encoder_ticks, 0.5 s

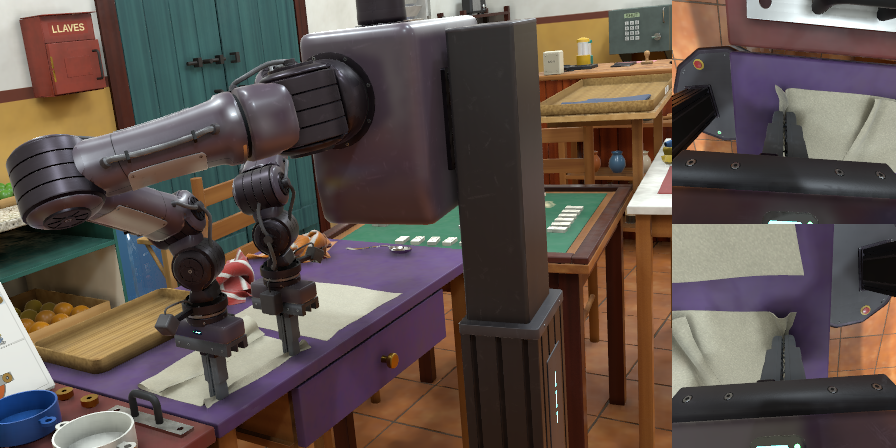R joints 90 5 -122 114 -60 -12 114, 284 -6 813, 0 -1 -100, -99 15 0, 2. L joints 81 48 -115 123 -66 -22 64, 314 169 813, 0 0 -100, 99 -15 0, 2. Torso joints 748. Base. Camera -419 1076 1341, 46 -85 -24, -89 -45 -11
3075,2110,658,3343,1360,1908,3344,2,2969,2588,745,3450,1297,1797,2775,2,748,0,0,2048

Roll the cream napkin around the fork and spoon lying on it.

3110,2152,692,3362,1347,1968,3317,0,3006,2584,780,3454,1240,1869,2799,3,748,0,0,2048
